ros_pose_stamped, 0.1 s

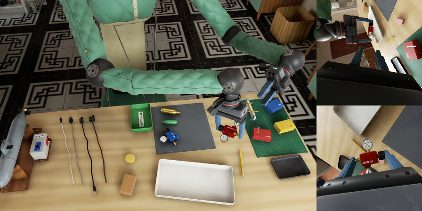R 888 262 123, 29 5 -96, -78 -56 -27, 82. L 821 415 185, 51 -80 -31, 19 46 -87, 36. Camera 1373 -118 920, -64 15 -76, 24 97 -2
right_pose: {position: {x: 0.8875, y: 0.2622, z: 0.1226}, orientation: {x: -0.876, y: 0.459, z: -0.117, w: 0.092}}
right_gripper: {position: 0.0823}
left_pose: {position: {x: 0.8210, y: 0.4150, z: 0.1847}, orientation: {x: -0.059, y: 0.807, z: -0.517, w: 0.280}}
left_gripper: {position: 0.0359}

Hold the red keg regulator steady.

right_pose: {position: {x: 0.8951, y: 0.2676, z: 0.1268}, orientation: {x: -0.859, y: 0.491, z: -0.109, w: 0.097}}
right_gripper: {position: 0.0725}
left_pose: {position: {x: 0.8285, y: 0.4040, z: 0.1797}, orientation: {x: -0.059, y: 0.807, z: -0.517, w: 0.280}}
